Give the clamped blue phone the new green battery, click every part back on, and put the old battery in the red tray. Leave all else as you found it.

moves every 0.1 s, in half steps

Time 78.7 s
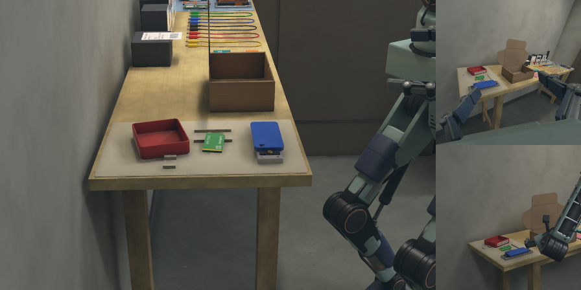C526 R587584510419514556547460579138e655501520

R500500500500500500460
R496498500490502502460
R488492504473502508460
R480488507451506514460
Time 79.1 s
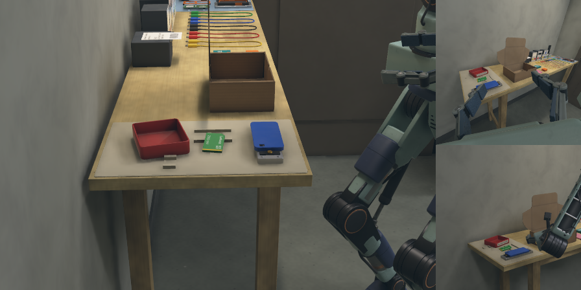C526 R585583511419519555550474583108e654499522

R473484508430512516460
R466486508421516517473
R463486511416522519500
R464490509416526519500
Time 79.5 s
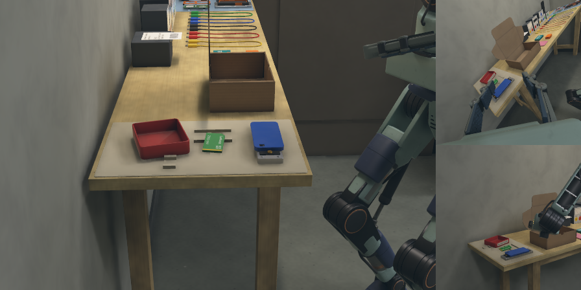C526 R579580512421536550560523577074e650489534

R464492509417530517500
R464494509420534514500
R464498509419538512500
R464500509422540511500
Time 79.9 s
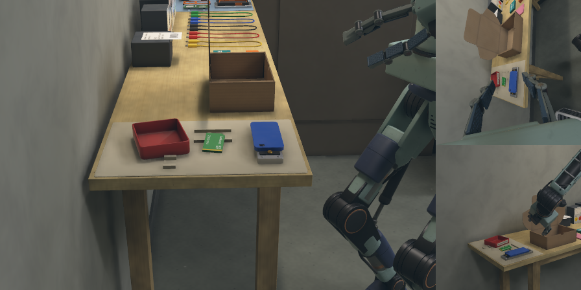C526 R570579514429558539569568524074e643481548

R464502509422544511500
R464504509423548507500
R464504509425552503500
R464506509428554500500
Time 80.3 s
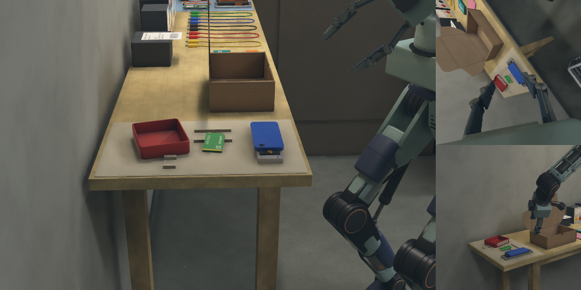C526 R563579516437573528564569466074e636476561

R466508510432556498500
R466508510435560495500
R465510511436562493500
R466510510439562490500
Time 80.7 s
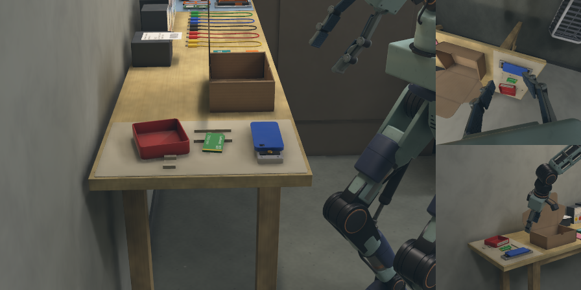C526 R555582518451586512533531411074e632474570

R465512511441566486500
R462512512444568483500
R462512512448568480500
R463512515451568477500
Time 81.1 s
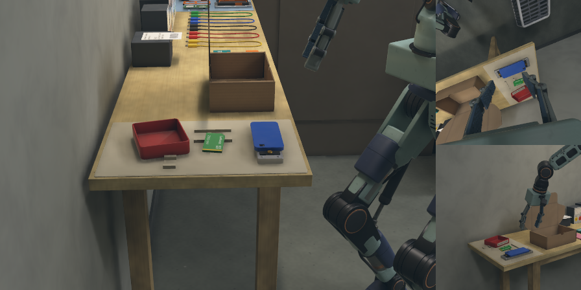C526 R546584521466594496483489402074e629474573

R463514515452570474500
R463514515456570471500e484508456
R463514517459570468500
R462512514463572465500
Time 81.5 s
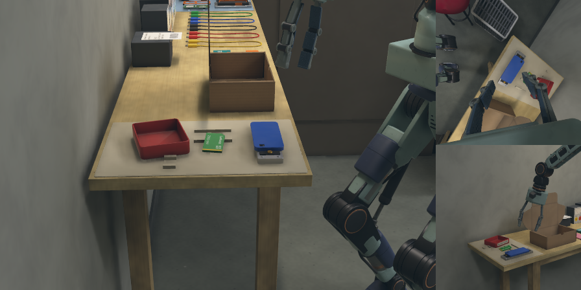C526 R538587525481596480432472432074e625476565

R460514518464572461500
R460514518468572458500
R459514520470568457500
R464512518477558462500
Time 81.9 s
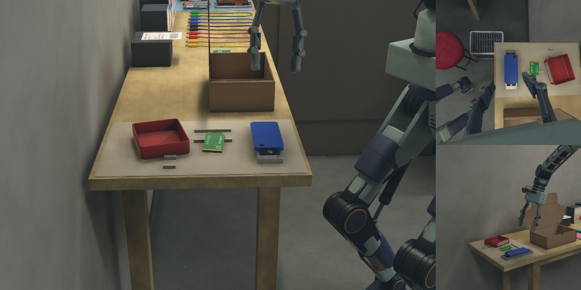C526 R529590529496593464402489482074e611482553

R472510514484544470500
R483506510491526481500
R493502506495510491500
R502500501
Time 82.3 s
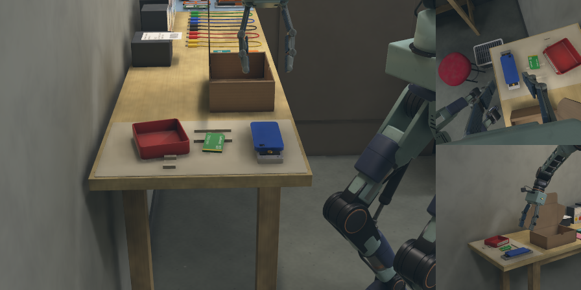C526 R526591531501591458400501499074e602486550

hold
hold
hold
hold
R498516484
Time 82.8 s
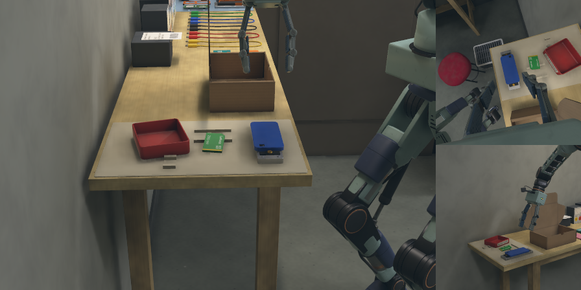C526 R526592530501591458400500499074e602486550

R497538466
R497564451502502501500
R495580444
R497590451
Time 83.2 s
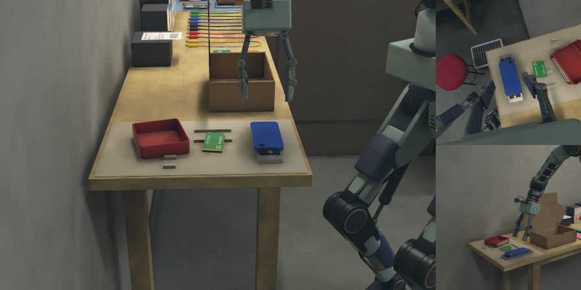C526 R525604521501591459400500500074e598491543

R497590466e466542462
R500570485e472534473
R500544496e482520486
R499522502e489510495
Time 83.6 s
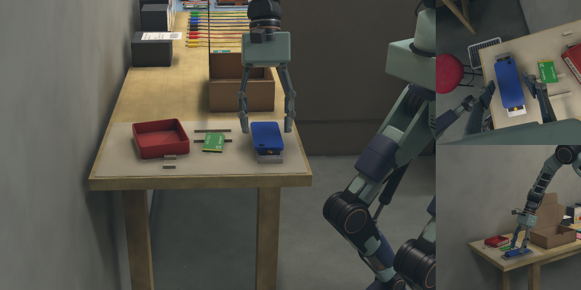C526 R525619517500591459400500500074e592499537

R500512500e494504498
Re498502499
hold
R500500500499500502477
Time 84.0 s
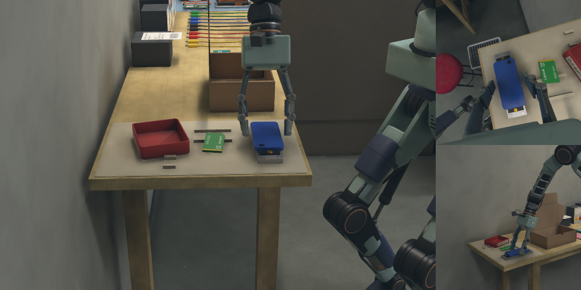C526 R525621517500591459400500500074e591499537

hold
R500500500500500500500
hold
hold
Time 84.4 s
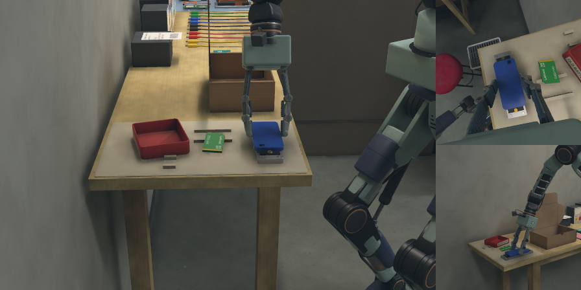C526 R525621516500591458400500500058e591499537

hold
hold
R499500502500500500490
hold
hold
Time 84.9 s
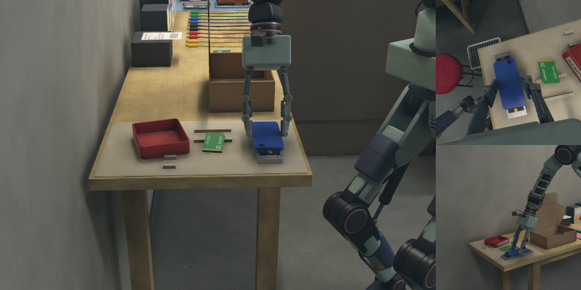C526 R525621516500591458400500500058e591499537

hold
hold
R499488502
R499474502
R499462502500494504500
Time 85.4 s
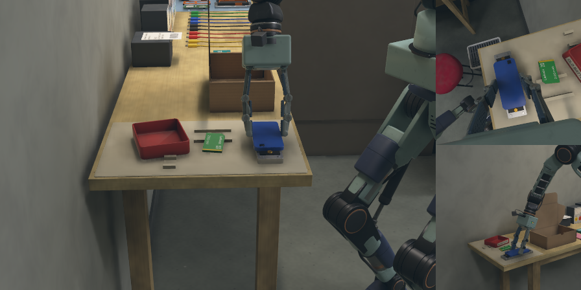C526 R525619517499591459400499499058e592499538

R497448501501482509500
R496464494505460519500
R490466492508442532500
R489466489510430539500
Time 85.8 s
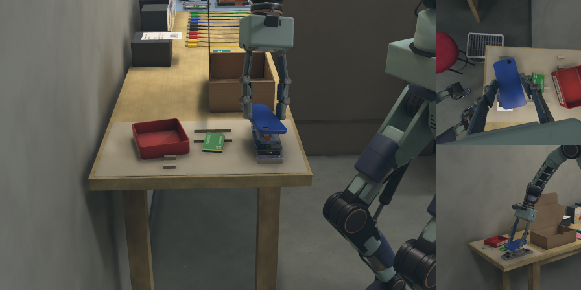C526 R523610516496592462408482466059e597493541

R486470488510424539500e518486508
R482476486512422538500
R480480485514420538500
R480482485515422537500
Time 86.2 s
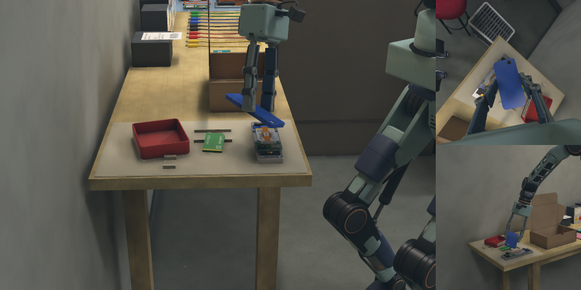C526 R520605512491594467450467420058e600491543

R479486483516422535500
R479488483518420534500
R479490483520418534500
R479492483519420532500e500504496
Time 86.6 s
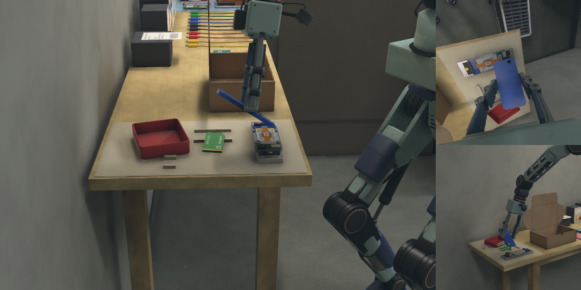C526 R516603509486595472505473404058e600490544

R477494482522420531500
R477498482523420529500
R477498482524418530500
R478500484525420528500
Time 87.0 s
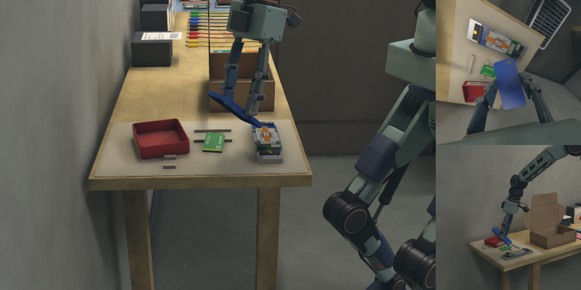C526 R510602505479595479570500429058e599491543

R477500482526420526500
R477502482528420522500
R477504482529420523500
R477506482529420523500
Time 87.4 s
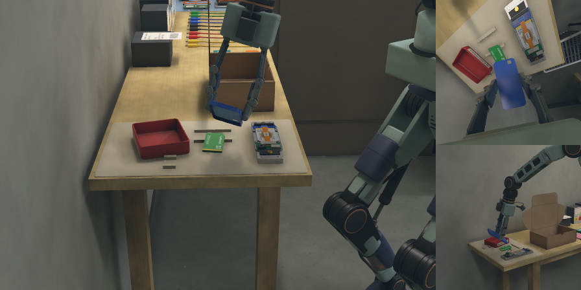C526 R505603501473595484596524483058e596493542

R477508482532418522500e489514485
R477510482533420520500
R479514483535420519500
R480516485536420517500
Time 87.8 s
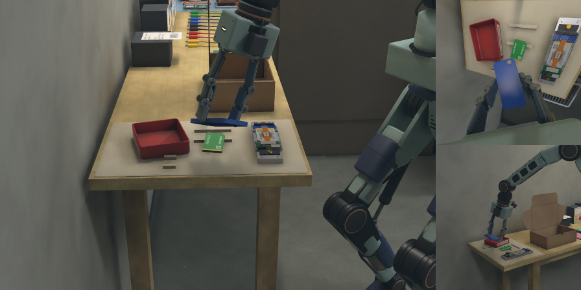C526 R501605497467594491581533548058e593497539

R480516485537422515500
R480520485538422514500
R483526484540420512500
R485534489538424512500
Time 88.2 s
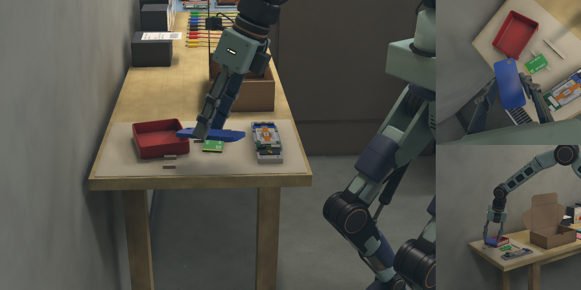C526 R497610494462592497536518592058e589501537

R489540491537428511500e489524480
R492544494529446508500
R497548497520466504500
R498544499
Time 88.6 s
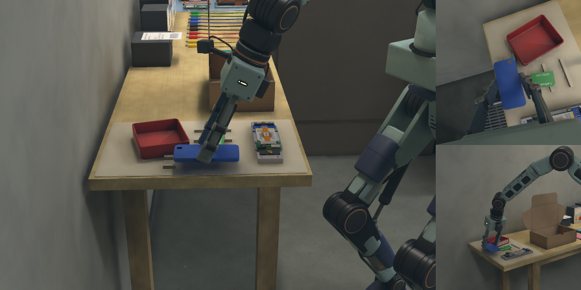C526 R495620493458591500500500600058e587506532

R500536500502496501500
R502524501
R500510500
hold
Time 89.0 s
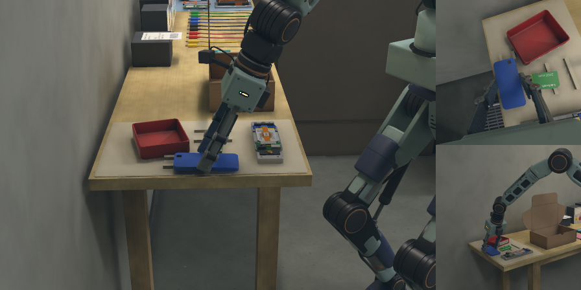C526 R495624493457590500500500600058e586509531

R502506501500500496512
hold
hold
hold
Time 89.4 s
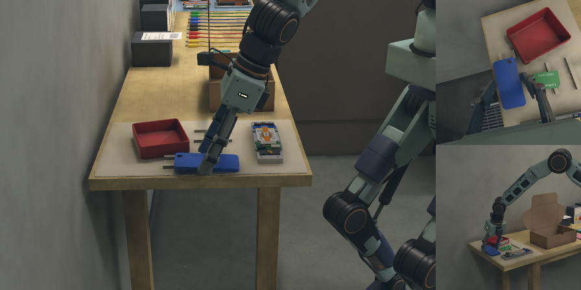C526 R496625493459591500500500600070e585509531

hold
hold
R500478500
R500458500498506499472
R504460502484530498500
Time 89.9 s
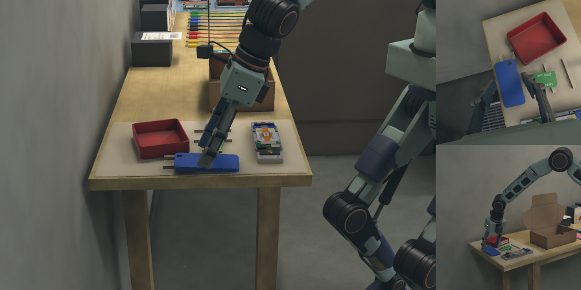C526 R495620493459591500501501600070e586507533

R507476503468558493500
R510484506461572490500
R514488508462576488500
R518492508460580488500e514486502
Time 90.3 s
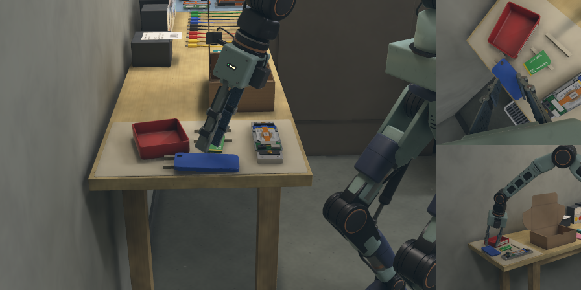C526 R498616494464593495549524584042e588503535

R519492506462578486500
R520494508463580485500
R520494510464580483500
R521496511466580484500
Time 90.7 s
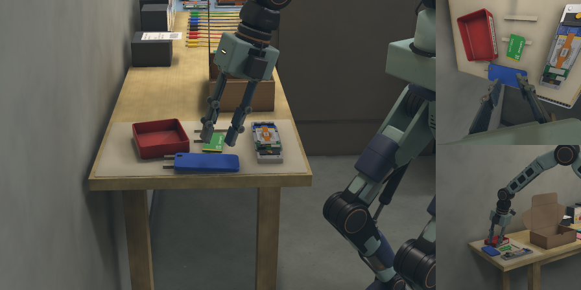C526 R502614496469594489589533531042e591500536

R522496509466580482500
R522498509467580480500
R521498511471580477500e512494498
R523498512471580475500e512494496
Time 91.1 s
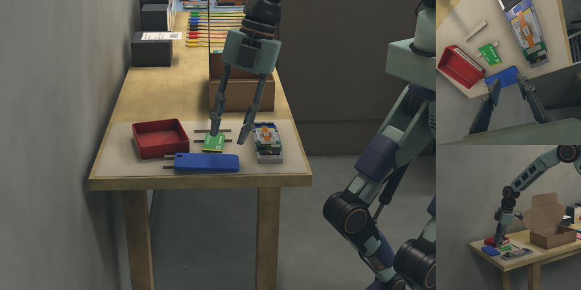C526 R507613498475595483592519467042e593498537

R524498510471578475500
R523498512473580476500
R524498510474580474500
R523498507475580472500
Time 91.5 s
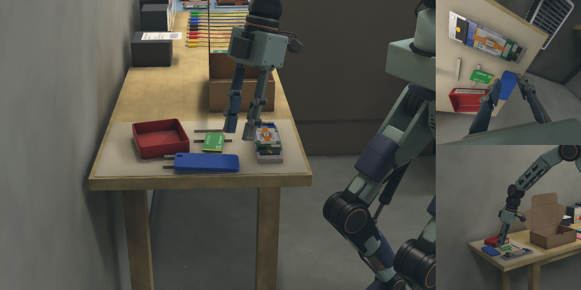C526 R512613500480595477558492419042e595496538

R521500511478582469500
R521500511479582467500
R524500510479580467500e509500495
R522500509481580468500
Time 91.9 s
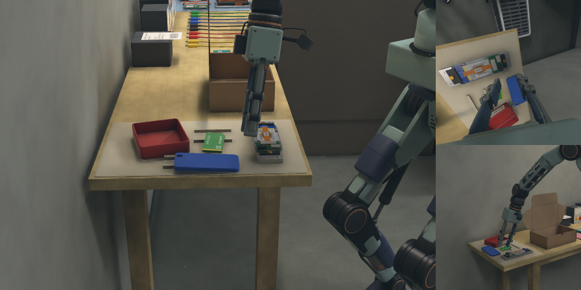C526 R516613503486595472505472404042e597495538

R522500509482582464500
R520500510482580464500
R520502510485580463500
R520502508486578462500
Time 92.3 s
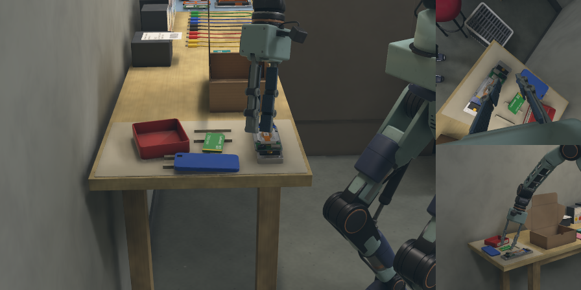C526 R521613505492593465435469430042e598495537

R518502508488578460500
R516502509488578460500e498508490
R513502505490574461500
R507504503493558469500
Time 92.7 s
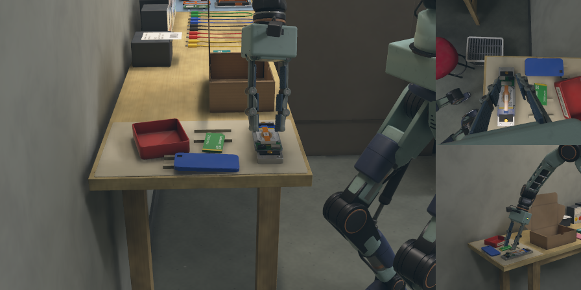C526 R524613506497592461404486475042e597496536

R504502502495540476500
R504502502497522486500
R499500502
hold
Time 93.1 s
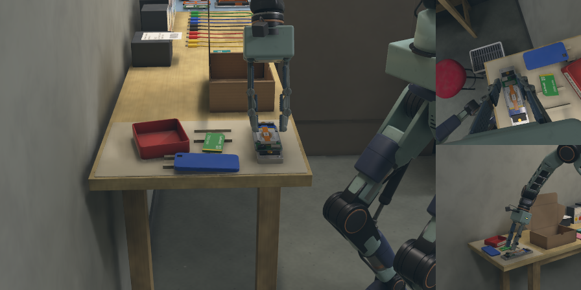C526 R525613507500591458400500501042e596497535

hold
hold
R500514500
R500528500
R500530500
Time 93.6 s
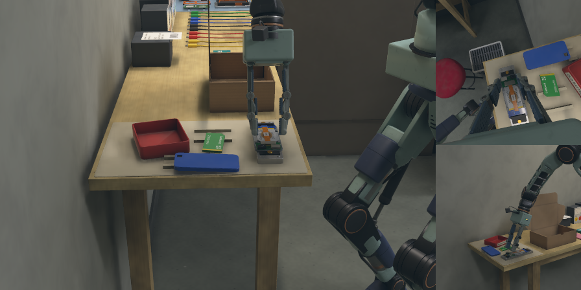C526 R525616507500591459400500500042e595499535

R500524500
R500516500
R500510500
hold
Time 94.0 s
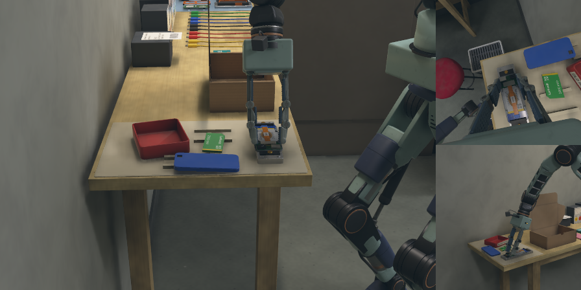C526 R525620507500591458400500500042e593500534

hold
R500502500500500500490
R500502500500500500490
R500502500500500500490
R500502500499500502486
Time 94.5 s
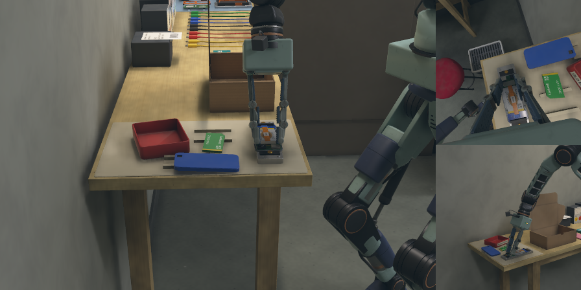C526 R525620507500591458400500500032e593500534

hold
hold
hold
R498502499502500501490
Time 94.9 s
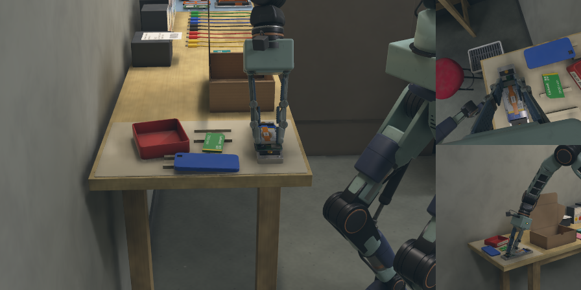C526 R525620507500591458400500500030e593500534

hold
R498502499500500500500
hold
hold
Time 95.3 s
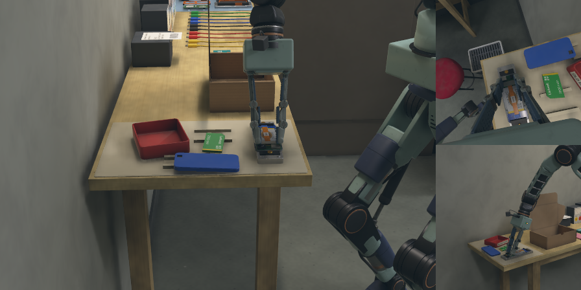C526 R525620507500591458400500500030e593500534

R500490500
R499478497
R499470487
R500476470
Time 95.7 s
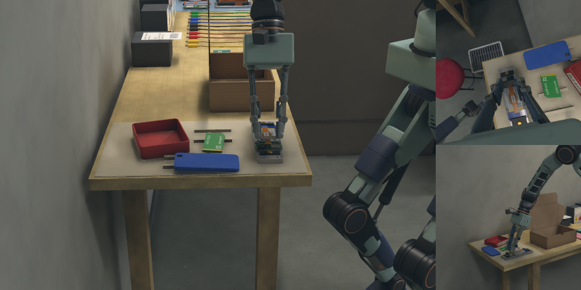C526 R525616506500591458400500500030e595498535

R500488442e514510476
R499502424
R499526435
R499542461
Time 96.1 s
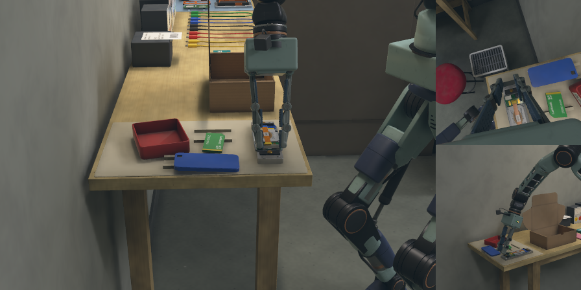C526 R525616493500591459400500500030e597502529

R498542484
R500530496
R500518500
R500510500
